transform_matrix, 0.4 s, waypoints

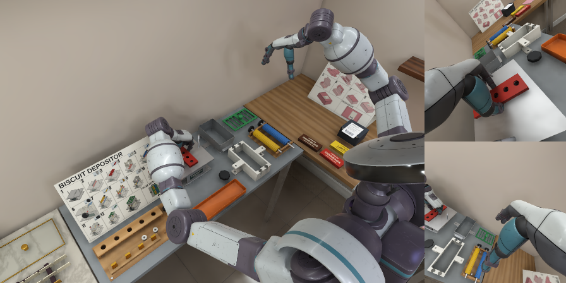R 622 -356 1397, 0 0 -100, 100 0 0, 119, tips 21 -14 152, 30 130 154, 6 130 155. L 809 17 963, 4 -1 -100, 2 100 -1, 29, tips 23 -23 153, 22 -89 155, 9 -56 79. Base. Camera 27 564 2052, 50 -47 -73, -66 -75 4
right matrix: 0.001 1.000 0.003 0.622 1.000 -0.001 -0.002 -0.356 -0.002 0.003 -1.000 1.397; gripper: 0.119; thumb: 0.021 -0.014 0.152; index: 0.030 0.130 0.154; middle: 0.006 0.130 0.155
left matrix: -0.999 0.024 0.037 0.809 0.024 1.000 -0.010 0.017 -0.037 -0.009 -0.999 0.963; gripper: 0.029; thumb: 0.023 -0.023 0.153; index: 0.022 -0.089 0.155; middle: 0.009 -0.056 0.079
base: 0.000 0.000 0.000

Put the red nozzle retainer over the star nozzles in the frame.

right matrix: 0.000 1.000 0.018 0.622 1.000 0.000 -0.004 -0.356 -0.004 0.018 -1.000 1.397
left matrix: -0.999 0.024 0.037 0.809 0.024 1.000 -0.010 0.017 -0.037 -0.009 -0.999 0.953; gripper: 0.014; thumb: 0.024 -0.043 0.150; index: 0.025 -0.069 0.150
